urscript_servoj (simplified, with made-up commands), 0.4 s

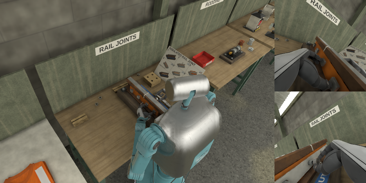R joints -6 7 22 110 94 -68 -16, 400 -195 115, 11 94 -32, 94 0 34, 9, tips 15 30 124, 15 63 125, 7 45 63. L joints 0 18 -41 124 14 -32 73, 360 -59 114, 4 -94 -34, -100 -5 0, 72, tips 15 -4 125, 24 -90 126, 6 -90 125. Torso joints 309. Base. Camera -238 678 1329, 48 -48 -74, -64 -77 8
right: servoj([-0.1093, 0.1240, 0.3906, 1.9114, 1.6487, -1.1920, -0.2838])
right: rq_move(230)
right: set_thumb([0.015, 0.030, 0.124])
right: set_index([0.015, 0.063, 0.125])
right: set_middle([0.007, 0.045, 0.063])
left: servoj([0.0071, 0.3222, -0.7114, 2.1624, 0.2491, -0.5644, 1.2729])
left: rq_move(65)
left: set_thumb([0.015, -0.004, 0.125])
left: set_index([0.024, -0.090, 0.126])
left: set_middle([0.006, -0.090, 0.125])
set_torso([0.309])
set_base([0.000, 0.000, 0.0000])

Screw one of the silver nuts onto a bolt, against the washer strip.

right: servoj([-0.1109, 0.1271, 0.3823, 1.9070, 1.6573, -1.1831, -0.2931])
right: rq_move(255)
right: set_thumb([0.016, 0.044, 0.120])
right: set_index([0.017, 0.050, 0.121])
left: servoj([0.0016, 0.3141, -0.7101, 2.1618, 0.2396, -0.5650, 1.2729])
left: rq_move(66)
left: set_thumb([0.017, -0.005, 0.125])
left: set_middle([0.007, -0.090, 0.125])
set_base([0.000, 0.000, -0.0001])
